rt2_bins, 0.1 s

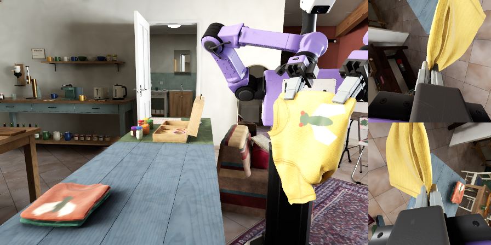R 479 -132 1137, 57 -31 -76, 58 -50 64, 7. L 566 -31 1139, 39 -52 -76, -58 50 -64, 7. Base. Camera 1245 -252 1197, -95 -25 -19, -25 97 0

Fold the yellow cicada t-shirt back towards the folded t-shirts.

0 128 128 128 128 128 128 238 128 128 128 128 128 128 241 129 128 130
